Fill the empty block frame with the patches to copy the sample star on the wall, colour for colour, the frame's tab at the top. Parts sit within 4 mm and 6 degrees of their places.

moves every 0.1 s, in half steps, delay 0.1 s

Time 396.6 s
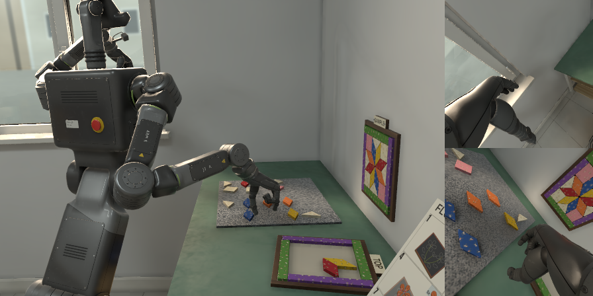C513 R524610513501600499592499538034t514513624i515580625m506544574r490540566l479539559e437569459 L389508649500600500461500408096t515512623i521394624m504394625r487393622l472396602e313501638

R459520583500472500500e507516512
R471520560500480500500
R480522539501486502500
R489520522
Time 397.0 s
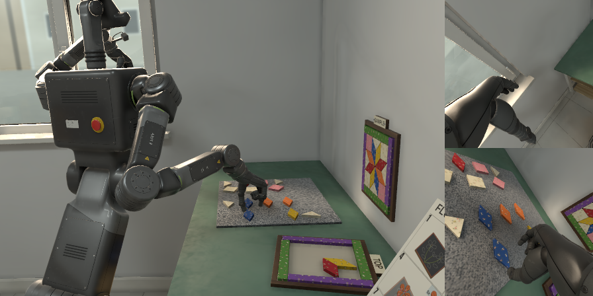C513 R516614528501600499584499554034t514513624i515580625m506544574r490540566l479539559e439571461 L390508649500600500461500408096t515512623i521394624m504394625r487393622l472396602e313501638

R496516511
R499510506
hold
R501500502
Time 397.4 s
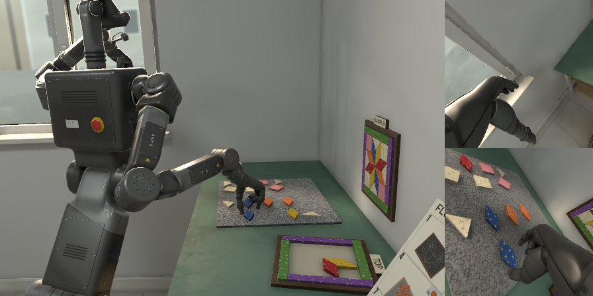C513 R515617530501600500583500555034t514513624i515580625m506544574r490540566l479539559e439572462 L389508649500600500461500408096t515512623i521394624m504394625r487393622l472396602e313501638

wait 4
R503500500
hold
hold
hold
R496502508500498500500t500503500i500497500
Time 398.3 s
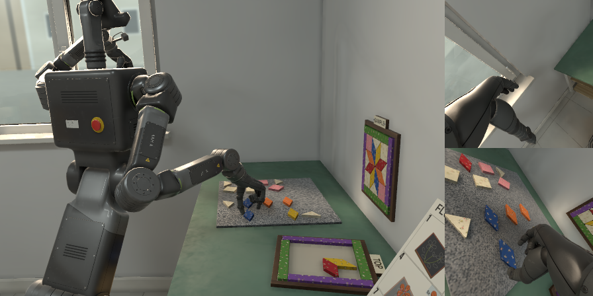C513 R515617530501600500583500555034t514513624i515580625m506544574r490540566l479539559e439572462 L390508649500600500461500408096t515512623i521394624m504394625r487393622l472396602e313501638

R494504515t501503500m500500499
R493506516t501503500m500500498r500500498l500500499
R495510512498500501500t500501500m501500500r500499500l500500501
R496514508t500503500i500497500m500500499r500500499l500500499
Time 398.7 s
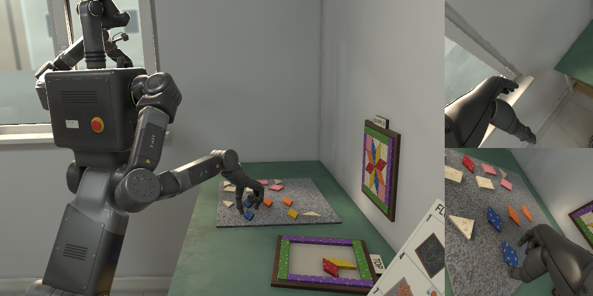C513 R514618532501600500583500556030t515516624i515578625m506544573r490540565l479539559e438573463 L390508649500600500461500408096t515512623i521394624m504394625r487393622l472396602e313501638

R501516504t500501500i500499500m500500501r500500501l500500501
R501516502t500503500i500497500m500500499r500501500l500500499
R501514502t500499500i500501500m500500501r500500501l500500501
Rt500499500
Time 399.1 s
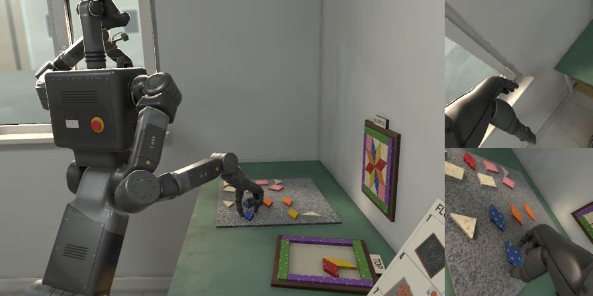C513 R514622532500600499583500556027t515518624i515575625m506544573r490540566l479539559e438575465 L390508649500600500461500408096t515512623i521394624m504394625r487393622l472396602e313501638

Rt500499500
R500500500
hold
hold
Rt500505500i500495500
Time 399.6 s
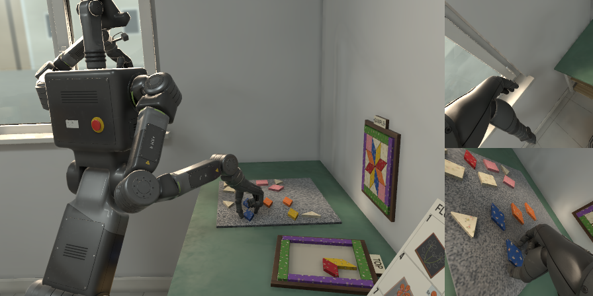C513 R514622532500600499583500556029t515517624i515577625m506544574r490540566l479539560e437575465 L389508649500600500461500408096t515512623i521394624m504394625r487393622l472396602e313501638

hold
Rt500505500i500495500
Rt500504500i500495500
Rt500504500i500495500
Rt500504500i500495500
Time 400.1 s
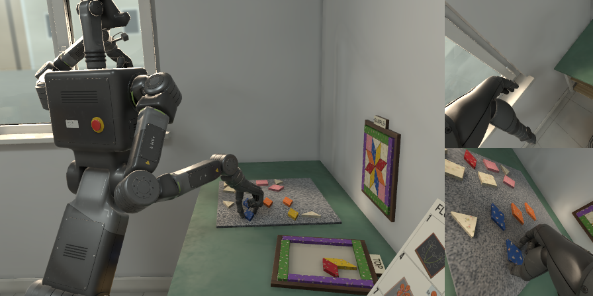C513 R514622532500600499583500556021t515522624i515571625m506544574r490540566l479539560e437575465 L389508649500600500461500408096t515512623i521394624m504394625r487393622l472396602e313501638

Rt500502499i500497499l500500499
Rt500502499m500500498r500500498l500500498
Rm500500497
Rr500500497l501501498
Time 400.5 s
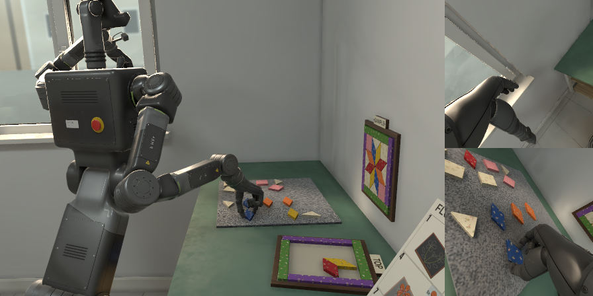C513 R514622532500600499583500556019t515522624i515570625m506544573r490540565l478539559e437575465 L389508649500600500461500408096t515512623i521394624m504394625r487393622l472396602e313501638

R501496502t500503500m500500498r500501498
R501488502
R505476496500504500500
R514464486500510500500
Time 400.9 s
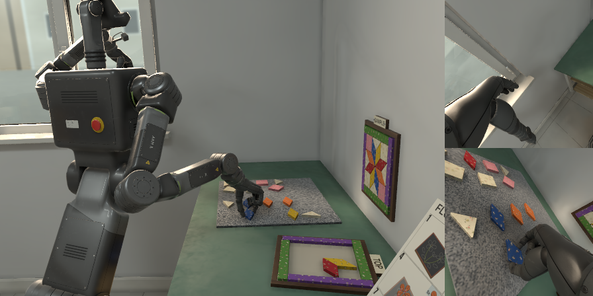C513 R514621532500600499583500556019t515523624i515570625m506544571r490541563l479540557e438575464 L390508649500600500461500408096t515512623i521394624m504394625r487393622l472396602e313501638

R531460462500522500500
R555464432500540500500
R571470410500552500500
R579478401500558500500
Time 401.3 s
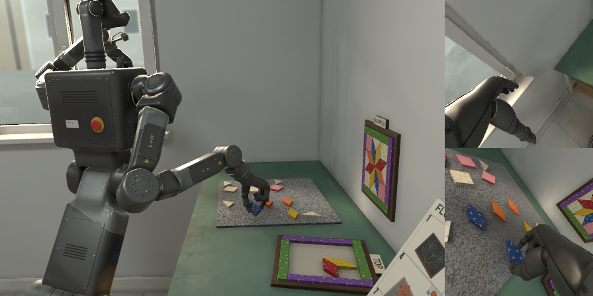C513 R521614523500600500592500539019t515523624i515570625m506544571r490541563l479540557e438574464 L389508649500600500461500408096t515512623i521394624m504394625r487393622l472396602e313501638

R580484398500560500500
R581490397499560498500
R580494398499560498500
R580496398499560498500
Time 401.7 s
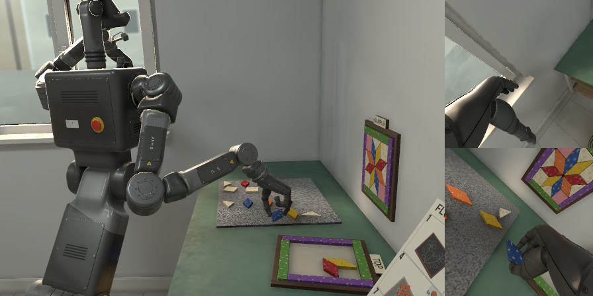C513 R536611503500600500600500501019t515523624i515570625m506544571r490541563l479540557e442577466 L390508649500600500461500408096t515512623i521394624m504394625r487393622l472396602e313501638

R580500398500560500500
R581502397498560501500
R580508398497560500500
R580512398497560500500e578504519
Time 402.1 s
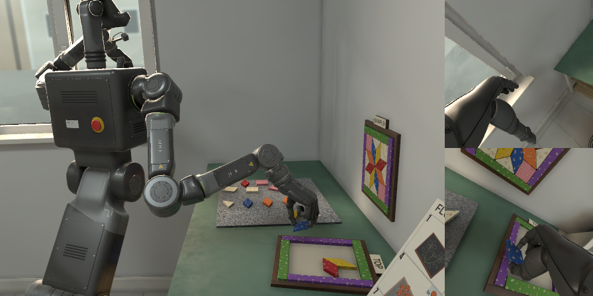C513 R551611483500600501592501462019t515523624i515570625m506544571r490541563l479540557e453581470 L390508649500600500461500408096t515512623i521394624m504394625r487393622l472396602e313501638

R572518408497554500500e574498517
R560518422497546500500e567496515
R545522445497534500500
R531522462497524497500
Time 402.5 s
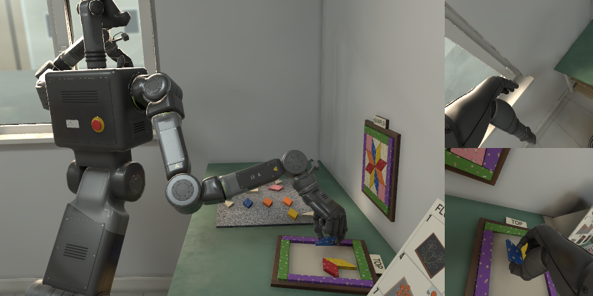C513 R564615465499600501574501433019t515523624i515570625m506544571r490541563l479540557e467581474 L390508649500600500461500408096t515512623i521394624m504394625r487393622l472396602e313501638

R519520479497514497500
R508516491
R504508499
R501502502
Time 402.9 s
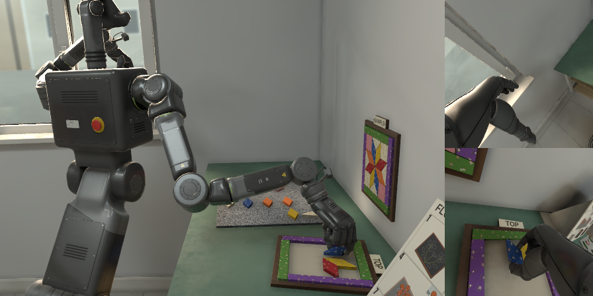C513 R568619461500600500568500427019t515523624i515570625m506544571r490541563l479540557e472581476 L390508649500600500461500408096t515512623i521394624m504394625r487393622l472396602e313501638

R500500503
hold
hold
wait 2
R498496504
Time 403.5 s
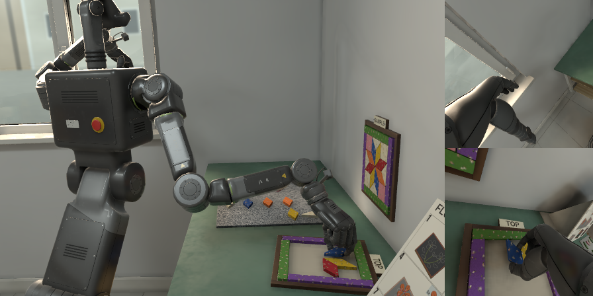C513 R568619461501600500568499427019t515523624i515570625m506544571r490541563l479540557e472581476 L390508649500600500461500408096t515512623i521394624m504394625r487393622l472396602e313501638

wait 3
R498498501501502502500
R498500501501504502500
R498504501
R500510503
